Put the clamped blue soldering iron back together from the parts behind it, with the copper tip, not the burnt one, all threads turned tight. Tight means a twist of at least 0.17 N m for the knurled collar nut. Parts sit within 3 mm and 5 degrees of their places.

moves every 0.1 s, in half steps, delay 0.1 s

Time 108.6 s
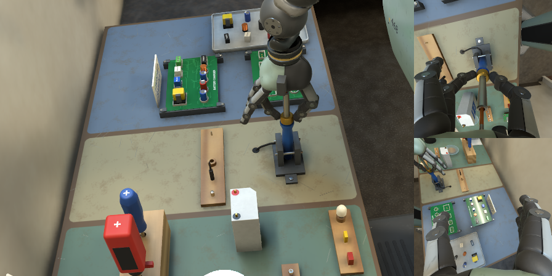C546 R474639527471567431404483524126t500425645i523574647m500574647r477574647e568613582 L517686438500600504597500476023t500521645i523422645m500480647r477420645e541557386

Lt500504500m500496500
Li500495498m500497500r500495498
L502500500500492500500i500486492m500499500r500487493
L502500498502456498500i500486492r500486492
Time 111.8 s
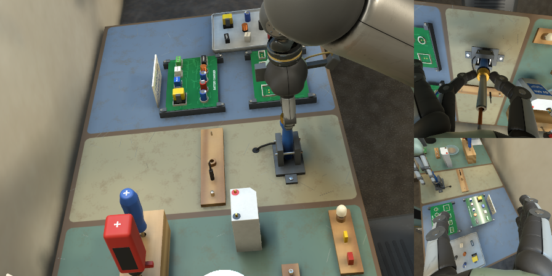C546 R474639527471567431404483524126t500425645i523574647m500574647r477574647e568613582 L517686438501600503506503400023t500521645i523398629m500481647r477397629e521577368

L504500499500500500500t500494498i500502502m500507497r500502502
Lt500490497i500505504m500513495r500506505
Lt500488496i500506505m500515494
L502498498500508500500t500485494i500506505m500519492r500506505
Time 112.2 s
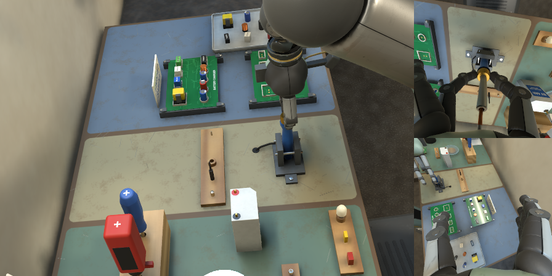C546 R474639526471567431404483524126t500425645i523574647m500574647r477574647e568613582 L517686438501600504508504400021t500521645i523399631m500483646r477399631e520577368

L502498498500546502500t500477490i500506505m500530484r500506505e507490507
L502498500501586504500t500479491i500507505m500529486r500506505
L502498500501606506500t500484494i500507504m500524490r500507505
L502498500501610506500t500481492i500507504m500527487e512482510
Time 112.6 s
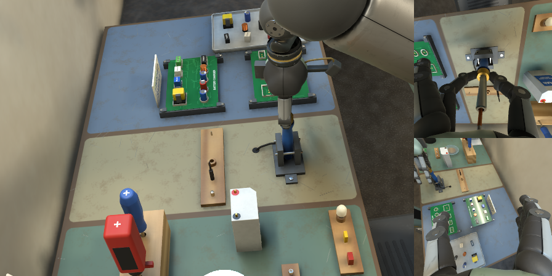C546 R474639526471567431404483524126t500425645i523574647m500574647r477574647e568613582 L517686437501600504475504403018t500519644i523407637m500483646r477406637e522575369

L502498500501610506500t500478490i500507504m500531484
L502498500501610506500t500476489i500507504m500535481r500502501e514482512
L502498500501608504500t500473487i500507504m500537478r500503501
L502498500499610506500i500507503r500503502
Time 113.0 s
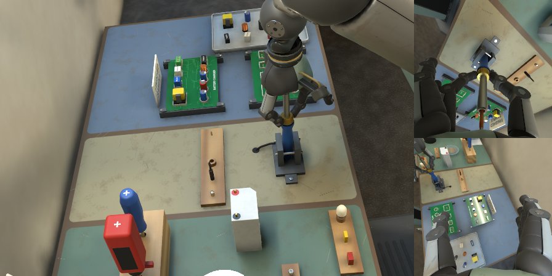C546 R474639526471567431404483524126t500425645i523574647m500574647r477574647e568613582 L517686437501600504412502453018t500519644i523415642m500483646r477412640e524572371

L502496500501610506500r500504502e515482516
L502496500501610506500t500474487r500505502
L502498500501610506500i500501501r500502501
L502498502501610506500r500503501e517484515
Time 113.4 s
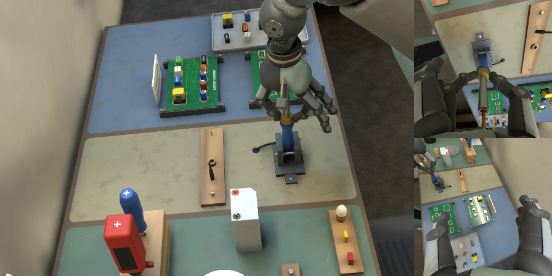C546 R474639527471567431404483524126t500425645i523574647m500574647r477574647e568613582 L517686437501600504405500533018t500519644i523422645m500483646r477417643e527568373

L502496502501610506500r500504502
L504496501501608506500
L504498501501594506500e513486514
L502498502501580504500
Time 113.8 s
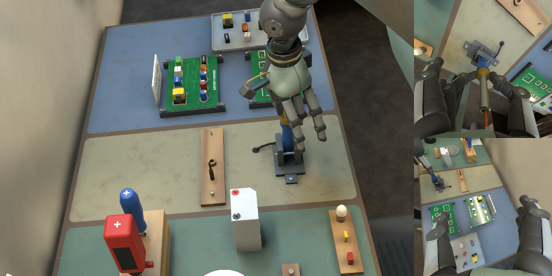C546 R474639526471567431404483524126t500425645i523574647m500574647r477574647e568613582 L517686437501600503460497591018t500519644i523422645m500483646r477421645e531565376

L504496501501564504500
L504496501503552504500
L504498499502548502500e507494505
L504498501502546502500
